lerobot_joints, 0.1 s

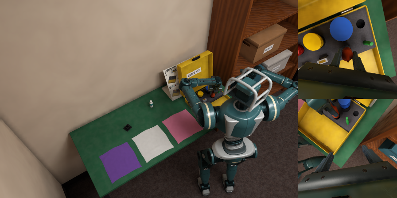R joints 79 62 -79 112 97 -70 -27, 445 -194 176, 12 42 -90, 96 -27 0, 90. L joints 92 16 -107 97 75 -71 76, 473 12 89, 24 -2 -97, -15 -99 -1, 32. Torso joints 435. Base. Camera -903 611 1764, 64 -2 -77, -11 -99 -7
{"right_j1.pos": 79.5, "right_j2.pos": 62.5, "right_j3.pos": -78.7, "right_j4.pos": 112.2, "right_j5.pos": 97.4, "right_j6.pos": -70.2, "right_j7.pos": -26.7, "right_grip.pos": 82, "left_j1.pos": 91.8, "left_j2.pos": 16.2, "left_j3.pos": -106.6, "left_j4.pos": 96.6, "left_j5.pos": 75.5, "left_j6.pos": -70.6, "left_j7.pos": 75.9, "left_grip.pos": 29, "t1.pos": 435.2, "forward.pos": 0.0, "left.pos": 0.0, "turn_left.pos": 0.0}

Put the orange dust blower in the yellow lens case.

{"right_j1.pos": 79.5, "right_j2.pos": 62.5, "right_j3.pos": -78.7, "right_j4.pos": 112.2, "right_j5.pos": 97.4, "right_j6.pos": -70.2, "right_j7.pos": -26.7, "right_grip.pos": 82, "left_j1.pos": 91.5, "left_j2.pos": 16.2, "left_j3.pos": -106.8, "left_j4.pos": 96.3, "left_j5.pos": 75.2, "left_j6.pos": -70.4, "left_j7.pos": 75.7, "left_grip.pos": 27, "t1.pos": 435.2, "forward.pos": 0.0, "left.pos": 0.0, "turn_left.pos": 0.0}
